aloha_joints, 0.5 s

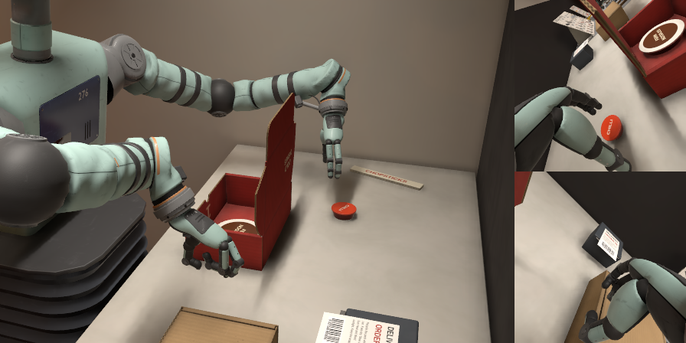R joints 100 61 -95 138 81 -100 146, 422 -136 922, 0 0 -100, 99 -17 0, 24, tips 13 14 91, 14 64 91, 5 36 62. L joints 36 55 -3 82 125 -107 -23, 519 358 897, 1 -6 -100, -36 93 -6, 78, tips 13 6 105, 18 -84 105, 3 -85 106. Torso joints 216. Base. Camera 702 -835 1467, -26 86 -44, 96 28 0
[0.637, 0.966, -0.059, 1.432, 2.178, -1.868, -0.409, 0.97, 0.013, 0.006, 0.105, 0.018, -0.084, 0.105, 0.003, -0.085, 0.106, 1.749, 1.069, -1.666, 2.404, 1.408, -1.740, 2.546, 0.29, 0.013, 0.014, 0.091, 0.014, 0.064, 0.091, 0.005, 0.036, 0.062, 0.216, 0.000, 0.000, 0.000]

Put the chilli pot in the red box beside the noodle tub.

[0.811, 0.851, -0.161, 1.303, 2.076, -1.839, -0.413, 0.97, 0.013, 0.006, 0.105, 0.018, -0.084, 0.105, 0.003, -0.085, 0.106, 1.748, 1.069, -1.667, 2.407, 1.406, -1.740, 2.548, 0.30, 0.014, 0.014, 0.091, 0.014, 0.064, 0.091, 0.005, 0.037, 0.063, 0.216, 0.000, 0.000, 0.000]
